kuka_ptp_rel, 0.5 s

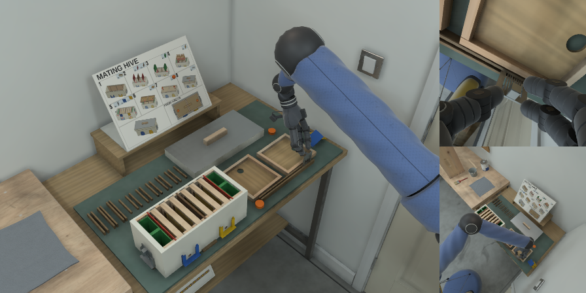R joints -30 123 -99 89 43 54 -112, -40 -936 96, -15 40 -90, -77 -62 -15, 21, tips 0 -22 176, 15 22 178, -15 20 178. Torso joints 624. Base. Camera 818 -18 1189, -36 -65 -66, -87 49 -1

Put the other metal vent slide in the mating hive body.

PTP_REL {A1 -0.64, A2 -0.76, A3 0.82, A4 -0.04, A5 -0.54, A6 -0.99, A7 -0.33}
GRIP(16.5)
SET_thumb({thumb_x 0.0, thumb_y 1.9, thumb_z -0.5})
SET_index({index_x 0.0, index_y -1.3, index_z -0.4})
SET_middle({middle_x 0.0, middle_y -1.0, middle_z -0.5})
